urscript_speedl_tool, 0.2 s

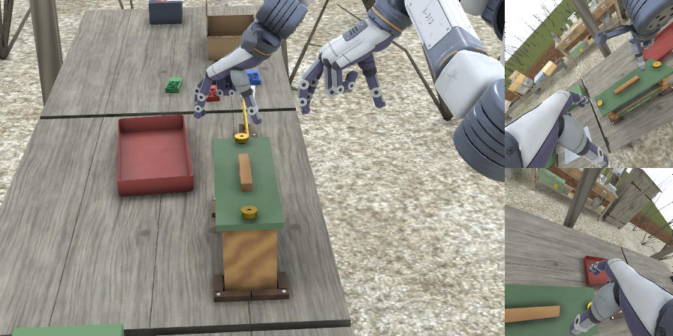R -55 621 1445, 1 100 -7, -92 4 40, 96, tips 15 -12 123, 24 105 124, 6 106 125, -10 40 66, -21 39 59. L 134 507 1223, 0 100 0, 100 0 7, 96, tips 15 12 123, 24 -105 124, 6 -106 125, -10 -40 66, -21 -39 60. Base. Camera 850, -1 45 89, 100 1 0

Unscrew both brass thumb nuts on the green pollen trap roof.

speedl(in_tool([-0.089, 0.004, -0.050, -0.03, -0.12, 0.81]), a=5) # right
rq_move(0) # right
set_thumb([0.000, 0.000, 0.000]) # right
set_index([0.000, 0.000, 0.000]) # right
set_middle([0.000, 0.000, 0.000]) # right
set_ring([0.000, 0.000, 0.000]) # right
set_little([0.000, 0.000, 0.000]) # right
speedl(in_tool([0.000, 0.000, 0.000, 0.00, 0.00, 0.00]), a=5) # left
rq_move(0) # left
set_thumb([0.000, 0.000, 0.000]) # left
set_index([0.000, 0.000, 0.000]) # left
set_middle([0.000, 0.000, 0.000]) # left
set_ring([0.000, 0.000, 0.000]) # left
set_little([0.000, 0.000, 0.000]) # left
set_base([0.000, 0.000, 0.00])
